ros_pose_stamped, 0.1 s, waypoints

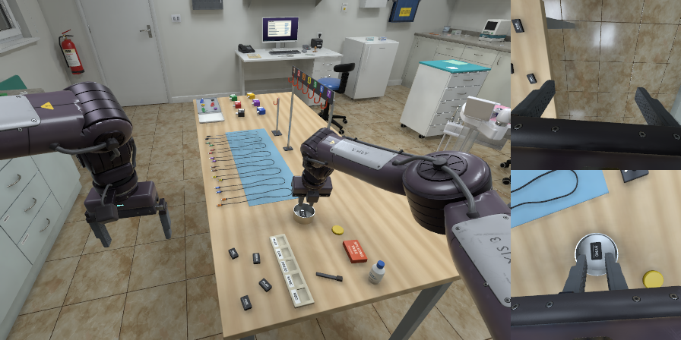R 728 -293 76, 32 -6 -94, -18 -98 0, 24. L 539 158 225, 0 0 -100, 0 100 0, 110. Camera 145 -17 639, 81 -15 -57, -18 -98 0
right_pose: {position: {x: 0.7280, y: -0.2934, z: 0.0761}, orientation: {x: 0.982, y: -0.092, z: 0.165, w: 0.015}}
right_gripper: {position: 0.0242}
left_pose: {position: {x: 0.5392, y: 0.1576, z: 0.2247}, orientation: {x: 0.000, y: -1.000, z: -0.001, w: 0.001}}
left_gripper: {position: 0.1100}

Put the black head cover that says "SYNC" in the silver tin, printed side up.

right_pose: {position: {x: 0.7092, y: -0.2907, z: 0.1220}, orientation: {x: 0.982, y: -0.092, z: 0.163, w: 0.014}}
right_gripper: {position: 0.0576}
left_pose: {position: {x: 0.5392, y: 0.1577, z: 0.2246}, orientation: {x: 0.000, y: -1.000, z: -0.001, w: 0.001}}
